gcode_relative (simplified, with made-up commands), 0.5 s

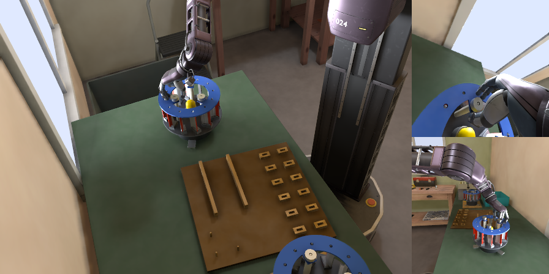R 484 -391 1029, 0 0 -100, 39 -92 0, 37, tips 12 15 105, 20 64 105, 5 64 105, -8 34 53, -18 33 48. Base. Camera 1107 347 1853, -48 -48 -73, -63 77 -9

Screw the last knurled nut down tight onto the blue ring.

G91 G1 X-6.3 Y0.5 Z48.6 A0.1 B0.0 C6.1 S36.3
M100 (ring) 0.1 -1.0 0.2
M100 (little) -0.5 -1.0 1.3
